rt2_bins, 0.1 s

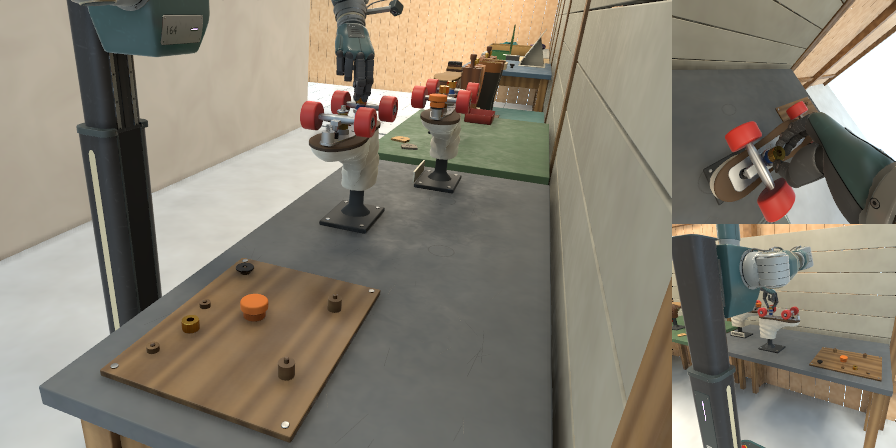R 475 105 1033, -1 0 -100, 50 -86 -1, 14, tips 15 33 123, 24 64 125, 7 59 124, -10 42 56, -22 41 51. Base. Camera 815 -921 1199, -32 86 -40, 93 36 5

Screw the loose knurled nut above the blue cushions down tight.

0 128 128 128 128 128 116 255 128 128 128 128 128 128 128 128 128 128 128 128 128 128 128 128 128 128
